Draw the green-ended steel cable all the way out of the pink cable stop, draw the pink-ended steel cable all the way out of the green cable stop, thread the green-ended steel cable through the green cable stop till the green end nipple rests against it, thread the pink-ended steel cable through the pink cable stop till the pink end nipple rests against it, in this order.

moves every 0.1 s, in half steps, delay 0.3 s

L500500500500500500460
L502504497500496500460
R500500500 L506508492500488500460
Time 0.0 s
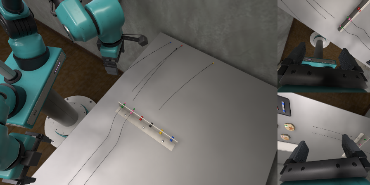C563 R423622259500600500517500599094 L474619343500600500483500401094

L511516486500480500460
L515522478500472500460
L518528474500466500460
L518528474500464500466
L518528474500462500500
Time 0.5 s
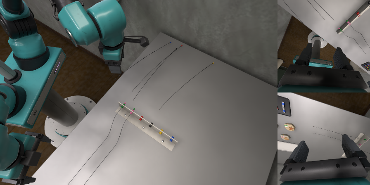C563 R423622259500600500517500599094 L475621341500600500494500400056

L518528474498464499500
L518528474498464499500
L518528474500464500500
L518528474500464500500
L518528474500464500500
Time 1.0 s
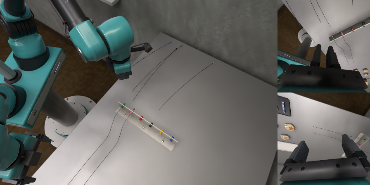C563 R423622259500600500517500599094 L480629334500600500527500404018

L518526474500464500500
L518528474500464500500
L518528474498464499500
L517530475498464499500
L515532478500466500500
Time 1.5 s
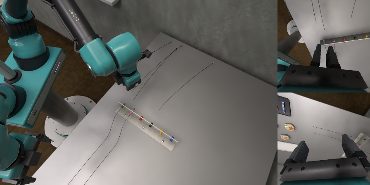C563 R423622259500600500517500599094 L485636327500600500558501419018

L513536480500468500500
L513548480500478500500
L513562480
L511560483
L507542491
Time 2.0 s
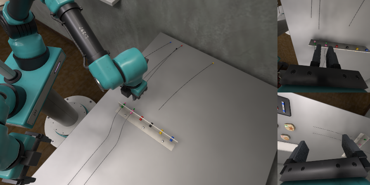C563 R423622259500600500517500599094 L490645320500600500581500441018

L504524495
hold
hold
L499500502
L499508502
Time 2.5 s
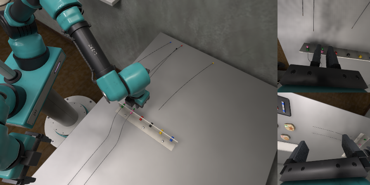C563 R423622259500600500517500599094 L492657317500600500582500442018

L498518499
L498526499
L498530499
L498528499
L498522499
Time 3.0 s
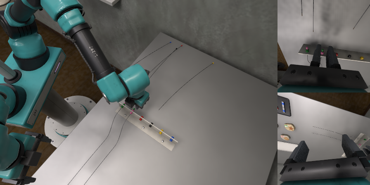C563 R423622259500600500517500599094 L491659317500600500582500442018

L500510500
hold
hold
L498500499500500500482
hold
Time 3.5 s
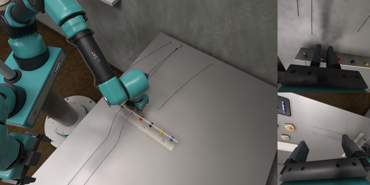C563 R423622259500600500517500599094 L491665317500600500582500442018

hold
hold
hold
hold
hold
hold
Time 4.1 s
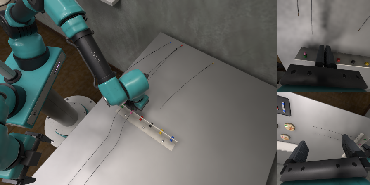C563 R423622259500600500517500599094 L491665317500600500582500442005

L509500512
L517500526
L529500544
L539500557
L545500566
L548500568
L548500568
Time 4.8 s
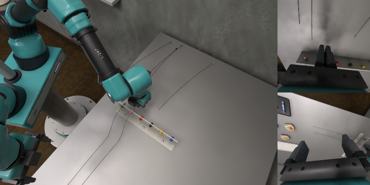C563 R423622259500600500517500599094 L495665322500600500582500442004

L549498567501498498500
L553496565
L557494563
L567490563
L574488564
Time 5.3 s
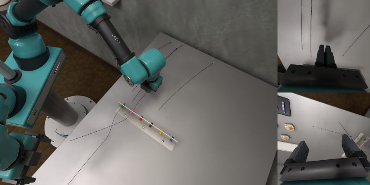C563 R423622259500600500517500599094 L507665340500600500582500443004

L577490564
L578490562
L578494562499500494500
L580498563499500489500
L580504563501500486500
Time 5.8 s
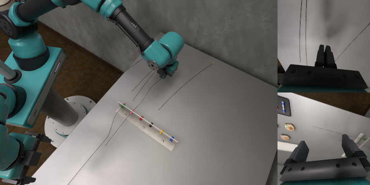C563 R423622259500600500517500599094 L526662357500600500582500443004

L580508563502500484500
L580510563501500483500
L577512564501500483500
L564518558503500487500
L546526552505500491500
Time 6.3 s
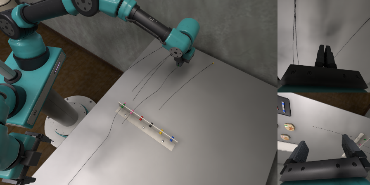C563 R423622259500600500517500599094 L548662374509600500582493443004

L517538536507500501500
L491544524508500509500
L486536512507498511500
L491522508505498507513
L496512502
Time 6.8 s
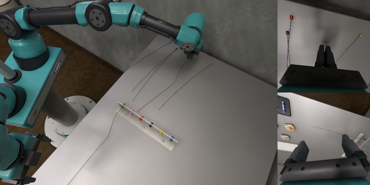C563 R423622259500600500517500599094 L561668388517599503581488442004

hold
hold
hold
hold
hold
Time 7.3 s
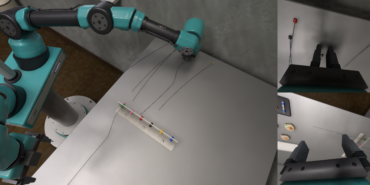C563 R423622259500600500517500599094 L559673390512599506582494443017

L494492495
L489478489
L476456479
L462444467
L443446453499500502500
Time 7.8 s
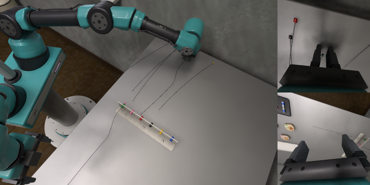C563 R423622259500600500517500599094 L559673390512599506582494443017

L429464439498500503500
L421478432498500503500
L418490430496500505500
L418494430
L418496430498500506500
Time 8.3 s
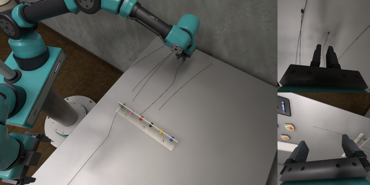C563 R423622259500600500517500599094 L547661379511599506582494443017

L418494430498500506500
L418496430496500505500
L418494430496500505500
L416496429498500506500
L419496428
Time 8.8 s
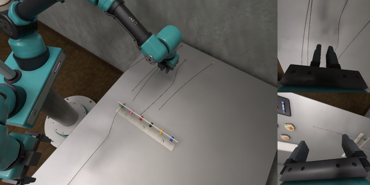C563 R423622259500600500517500599094 L524659360508600504582496443017

L419496428496500505500
L418494430496500505500
L419496431498500506500
L422496434
L433496442498500503500
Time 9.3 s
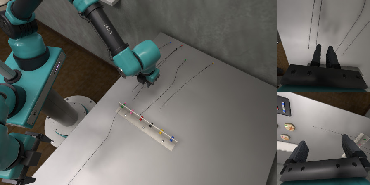C563 R423622259500600500517500599094 L502658341504600502582498443017

L451496459498500503500
L471498475
L486500489
hold
hold
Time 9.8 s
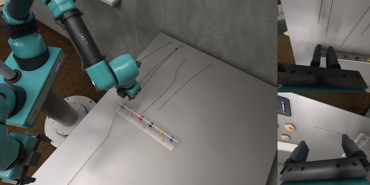C563 R423622259500600500517500599094 L483657326501600500582499443017

hold
L500508500
L500518500
L500526500
L499530502
L497528500
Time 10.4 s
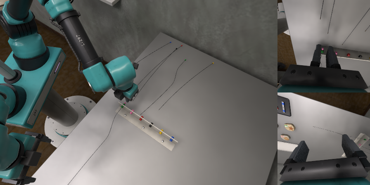C563 R423622259500600500517500599094 L481657324501600500582499443017

L500522500
L500512500
hold
hold
L500500500500500500482
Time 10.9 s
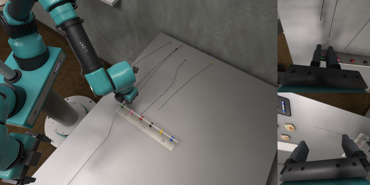C563 R423622259500600500517500599094 L481664324501600500582500443017

hold
hold
hold
hold
hold
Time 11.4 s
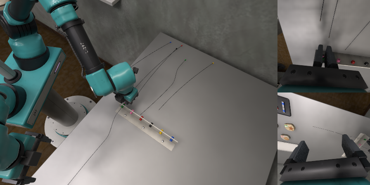C563 R423622259500600500517500599094 L481665324501600500582500443006

R510504503502506501460 L507500511
R522510507506514502460 L516500525
R534518512509524505460 L529500544499502502500
R542522515512530504460 L539498557
R550524517513534506460 L548500568500500500500
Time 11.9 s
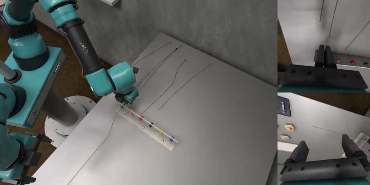C563 R424622259500600500519500598092 L481665325501600500582499443004

R549524516513534506460 L546500567
R550526517513534506464 L548500566
R550524517513534506500 L549498567
R550524517513534506500 L555496566
R550524517513534506500 L559494564
